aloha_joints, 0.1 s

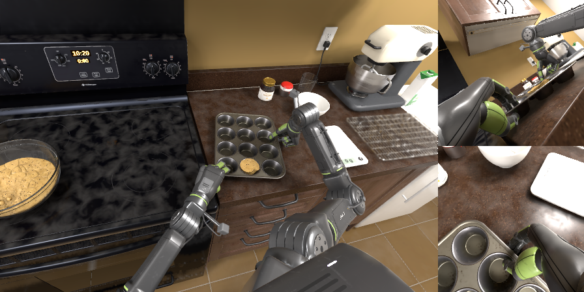R joints -47 56 83 105 58 -106 113, 217 -675 934, 61 10 -78, -53 -68 -50, 6, tips 16 35 124, 23 58 124, 7 54 124, -10 43 56, -22 41 51. L joints 57 -16 -82 80 -157 10 -148, 303 -402 941, 6 -82 -57, -4 57 -82, 7, tips 15 -34 123, 25 -57 125, 7 -56 126, -10 -43 56, -22 -42 51. Torso joints 331. Camera 141 35 1570, 27 -62 -73, -86 -49 10
[0.989, -0.283, -1.427, 1.404, -2.739, 0.168, -2.590, 0.07, 0.015, -0.034, 0.123, 0.025, -0.057, 0.125, 0.007, -0.056, 0.126, -0.010, -0.043, 0.056, -0.022, -0.042, 0.051, -0.812, 0.982, 1.447, 1.824, 1.009, -1.854, 1.966, 0.06, 0.016, 0.035, 0.124, 0.023, 0.058, 0.124, 0.007, 0.054, 0.124, -0.010, 0.043, 0.056, -0.022, 0.041, 0.051, 0.331]

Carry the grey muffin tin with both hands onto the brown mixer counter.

[0.987, -0.282, -1.427, 1.404, -2.740, 0.166, -2.591, 0.33, 0.016, -0.023, 0.124, 0.024, -0.070, 0.124, 0.007, -0.072, 0.124, -0.010, -0.041, 0.060, -0.022, -0.041, 0.054, -0.813, 0.981, 1.447, 1.824, 1.009, -1.854, 1.964, 0.28, 0.015, 0.024, 0.124, 0.023, 0.066, 0.125, 0.007, 0.067, 0.125, -0.010, 0.041, 0.060, -0.022, 0.040, 0.054, 0.331]
